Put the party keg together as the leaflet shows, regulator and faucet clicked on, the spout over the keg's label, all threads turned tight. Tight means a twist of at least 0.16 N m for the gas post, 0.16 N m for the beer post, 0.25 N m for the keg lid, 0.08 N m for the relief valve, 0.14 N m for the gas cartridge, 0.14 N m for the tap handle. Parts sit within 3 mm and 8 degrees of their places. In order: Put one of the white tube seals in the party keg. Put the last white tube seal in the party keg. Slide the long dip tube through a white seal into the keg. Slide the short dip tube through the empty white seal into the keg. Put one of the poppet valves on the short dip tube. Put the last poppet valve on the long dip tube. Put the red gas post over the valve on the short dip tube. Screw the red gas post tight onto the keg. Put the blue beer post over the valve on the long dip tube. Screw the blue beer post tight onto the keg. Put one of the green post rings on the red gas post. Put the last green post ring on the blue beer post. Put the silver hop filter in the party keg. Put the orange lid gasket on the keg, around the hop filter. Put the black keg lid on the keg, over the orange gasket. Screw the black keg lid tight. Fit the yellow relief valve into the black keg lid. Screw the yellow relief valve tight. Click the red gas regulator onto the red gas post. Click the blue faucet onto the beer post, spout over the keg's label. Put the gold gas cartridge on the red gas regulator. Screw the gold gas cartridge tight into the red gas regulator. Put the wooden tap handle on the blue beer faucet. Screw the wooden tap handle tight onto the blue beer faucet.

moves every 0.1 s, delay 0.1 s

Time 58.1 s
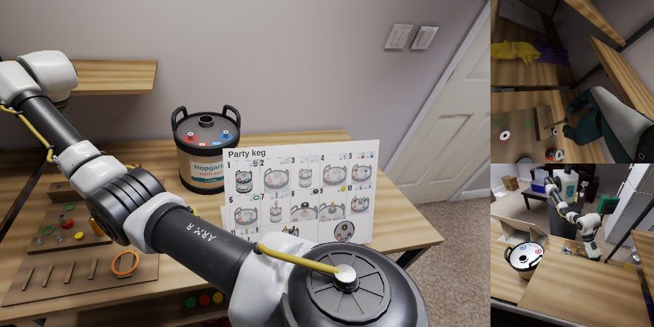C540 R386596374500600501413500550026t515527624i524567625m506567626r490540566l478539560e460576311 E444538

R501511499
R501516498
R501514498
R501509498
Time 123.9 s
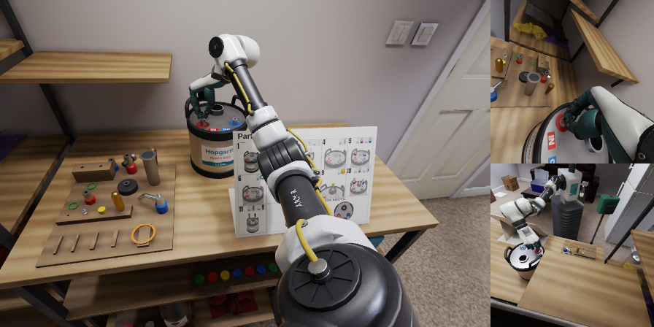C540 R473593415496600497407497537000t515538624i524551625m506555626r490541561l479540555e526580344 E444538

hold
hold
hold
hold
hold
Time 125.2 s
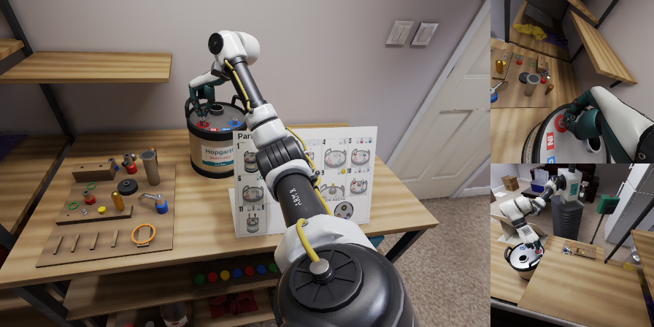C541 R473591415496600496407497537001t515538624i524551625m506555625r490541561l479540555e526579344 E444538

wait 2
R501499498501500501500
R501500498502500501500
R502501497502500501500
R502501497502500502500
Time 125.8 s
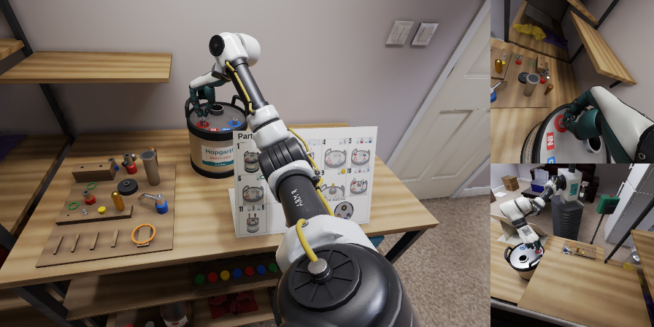C541 R473591415495600498407496536001t515538624i524551625m506555625r490541561l479540555e527579344 E444538

R502502497502500502500
R501502498
R500503498
R500504498
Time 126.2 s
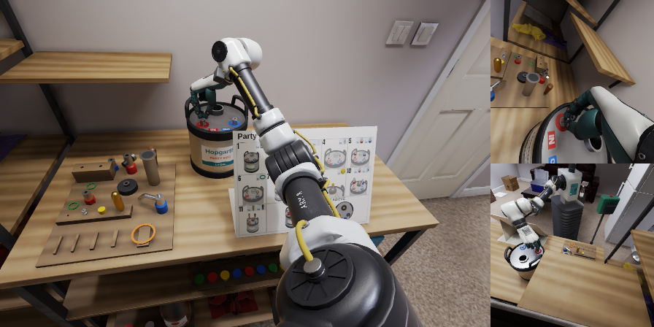C541 R474593415493600500407494536001t515538624i524551625m506555625r490541561l479540555e531581344 E444538

R500504498
R501498498
hold
hold
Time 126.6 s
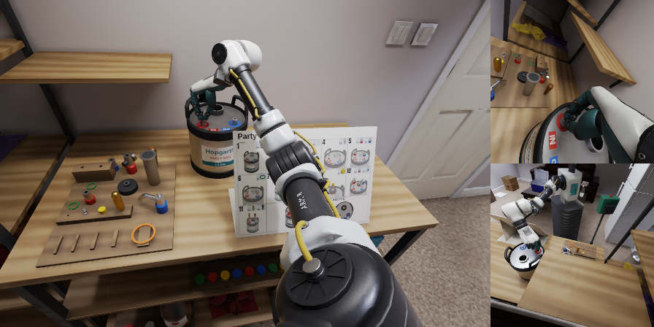C540 R474593415493600500407494536001t515537624i524551625m506555625r490541561l479540555e532581344 E444538

hold
R500497498
hold
R500497498
R500495498
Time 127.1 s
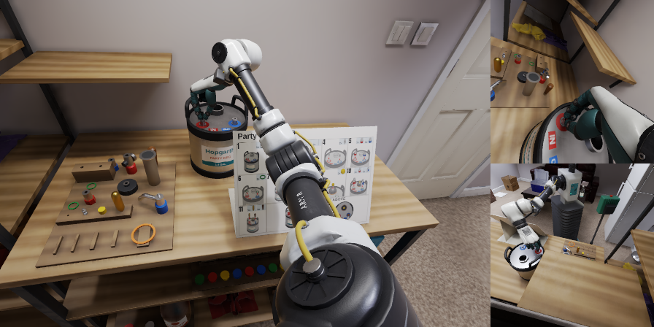C541 R474593415493600500407494536001t515537624i524551625m506555625r490541561l479540555e531581343 E444538

R500492498
R501492498
R501495498
hold
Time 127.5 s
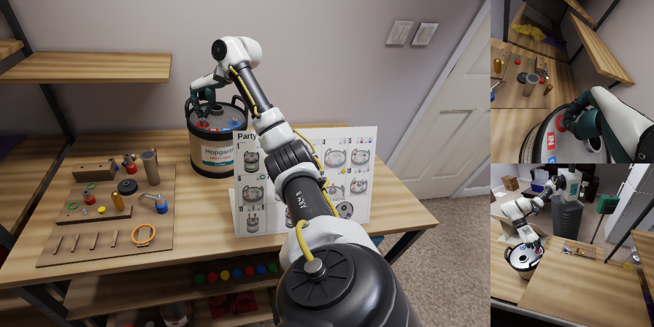C541 R473592415493600500407494536001t515537624i524551625m506555625r490541561l479540555e531580344 E444538

hold
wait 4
R500499498
R500501499501500501500
R500502499
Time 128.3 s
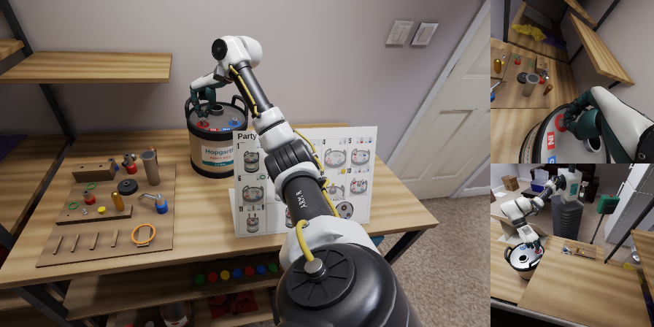C541 R474592415493600500407494536001t515537624i524551625m506555625r490541561l479540555e531580344 E444538

R500501499
R500501499
R500502498
R500503498
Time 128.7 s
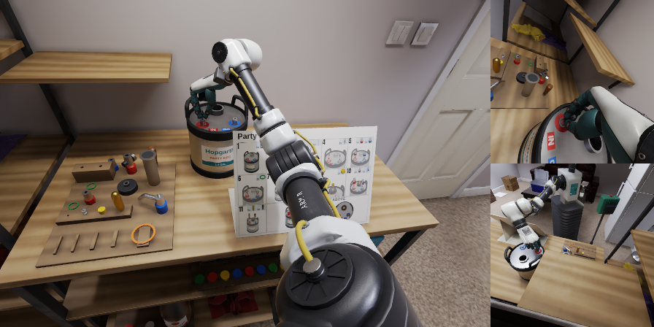C541 R473593415492600500407493536001t515537624i524551625m506555625r490541561l479540555e531581343 E444538

R500503498
R501503498
R501504498
R501502498
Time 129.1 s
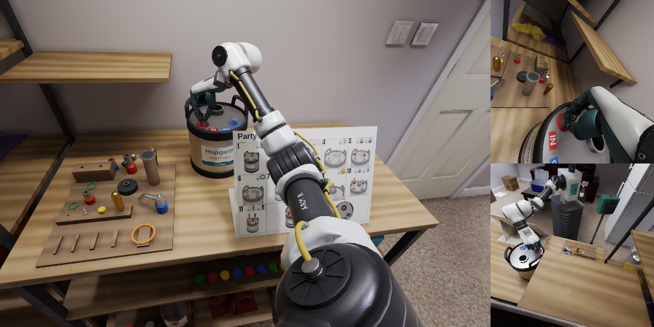C541 R473595415492600500407492536001t515537624i524551625m506555625r490541561l479540555e532582343 E444538

R500498498
hold
hold
hold
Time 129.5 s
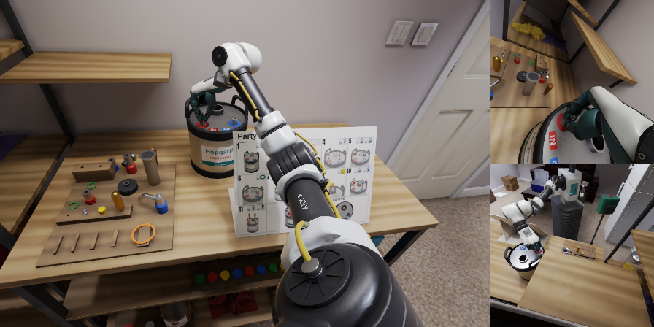C540 R473595415492600500407492536001t515537624i524551625m506555625r490541561l479540555e532582343 E444538

hold
hold
Rt499503500m500498500
Rt500501500i500499500m500499500
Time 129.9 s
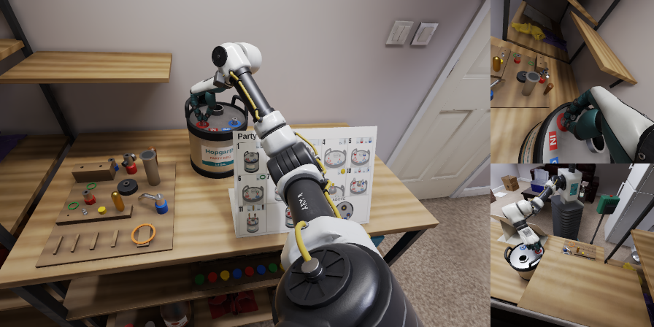C541 R473595415492600500407493536001t515537624i524551625m506555625r490541561l479540555e532582343 E444538

Rt500499500i500501500m500501500
Rt500497500i500504500m500504500
Rt500495500i500506500m500506500
Rt500493500i500512500m500507500r500500502l500500502
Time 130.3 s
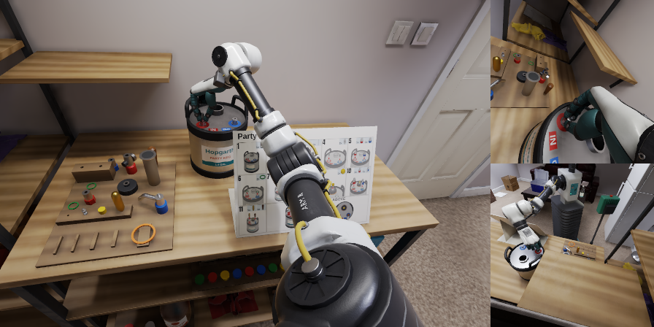C541 R473595415492600500407493536007t515534624i524554625m506558625r490541561l479540555e532582343 E444538

Rt500496500i500509500m500506500r500499503l500499503
Rt500499500i499505500m500503500r500498503
Rr500499503l501499503
Rm500499500l500500502
Rr500500502
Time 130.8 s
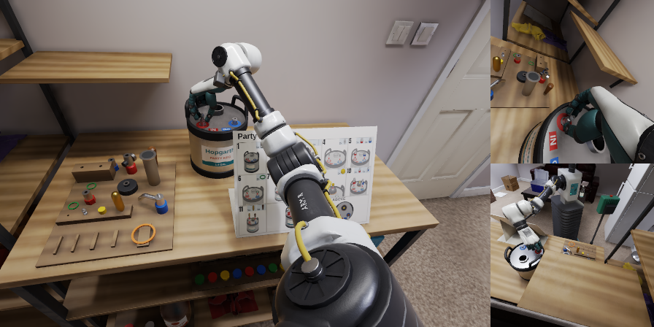C541 R473595415492600500407493536017t515531624i524562625m506563625r490540565l479539559e532582343 E444538

Rl500500501
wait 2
R501486499
R500476498t500498500i500502500m500502500
R494475494
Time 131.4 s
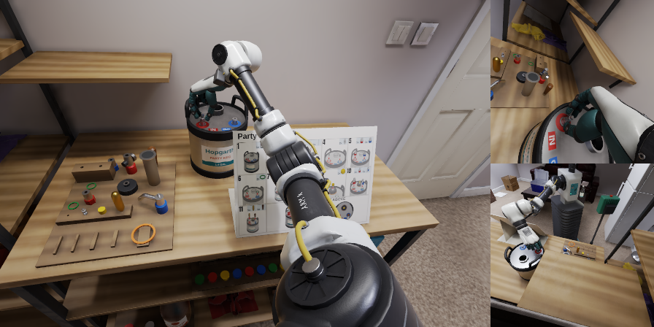C541 R473591415492600500407492536017t515531624i523563625m506562625r490540566l479539560e531580344 E444538

R487484488
R475499479
R465511471
R457521466500498499500
